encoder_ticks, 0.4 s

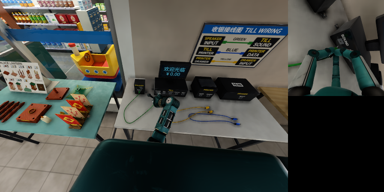R joints 113 31 83 44 -95 30, -38 -594 873, 1 -84 -55, -86 -28 42, 3, tips 0 -13 152, 3 2 148, -11 6 152. Torso joints 595. Base. Head -85 50. Camera 37 -77 1488, 6 -64 -76, -100 -9 0
3337,2396,2995,2553,962,2391,3,0,-13,152,3,2,148,-11,6,152,595,0,0,2048,1081,2616

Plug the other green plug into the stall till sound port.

3321,2438,2923,2543,989,2388,0,0,-5,148,2,1,147,-1,0,146,595,0,0,2048,1082,2616
